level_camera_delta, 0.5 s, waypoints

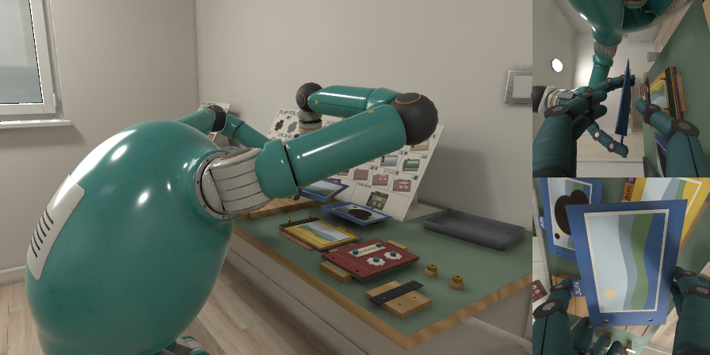R 118 262 1006, 4 98 18, -65 16 -75, 126, tips 0 -75 145, 12 75 146, -12 75 146. L 73 256 1072, 1 -3 -100, 9 100 -3, 39, tips 0 29 146, 12 -28 146, -12 -28 147. Base. Camera 378, 0 24 97, 100 0 0

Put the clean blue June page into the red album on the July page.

R507518457489516503491t500520506i500484505m500485505 L467461588500500500499t500500500i500500501m500500500 B500500500
